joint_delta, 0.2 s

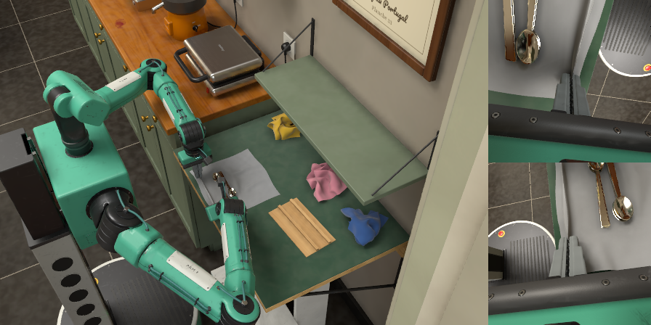R joints 61 61 -81 131 88 -45 -28, 408 -101 25, 1 71 -71, 100 -2 0, 2. L joints 78 32 -90 125 78 -90 2, 416 76 21, 0 0 -100, -100 2 0, 2. Torso joints 541. Base. Camera 25 -1251 1504, 28 63 -72, 89 -45 -5

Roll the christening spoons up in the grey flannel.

R491527500520503505490498 L498480499508503493528498 B500500500
